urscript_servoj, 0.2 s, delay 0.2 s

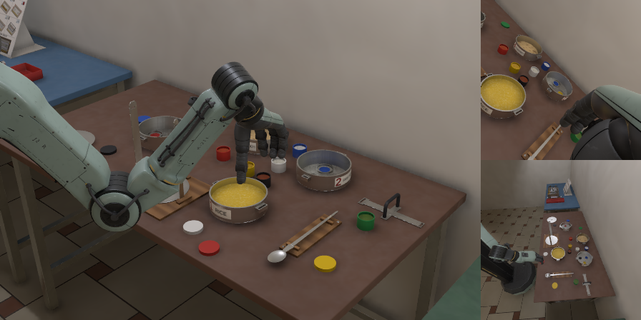R joints 54 29 112 33 -115 -37, 479 -357 319, -2 0 -100, 100 7 -2, 111, tips 19 -9 149, 27 120 150, 5 122 150, -16 122 145. Torso joints 713. Base. Camera -549 -964 999, 74 46 -49, 52 -85 -2
servoj([0.9378, 0.5063, 1.9494, 0.5829, -2.0109, -0.6377])
rq_move(9)
set_thumb([0.019, -0.009, 0.149])
set_index([0.027, 0.120, 0.150])
set_middle([0.005, 0.122, 0.150])
set_ring([-0.016, 0.122, 0.145])
set_torso([0.713])
set_base([0.000, 0.000, 0.0000])

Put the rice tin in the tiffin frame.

servoj([0.7726, 0.5280, 1.6890, 0.5892, -2.0052, -1.0473])
rq_move(79)
set_thumb([0.020, 0.008, 0.149])
set_index([0.027, 0.104, 0.150])
set_middle([0.005, 0.105, 0.150])
set_ring([-0.016, 0.105, 0.145])
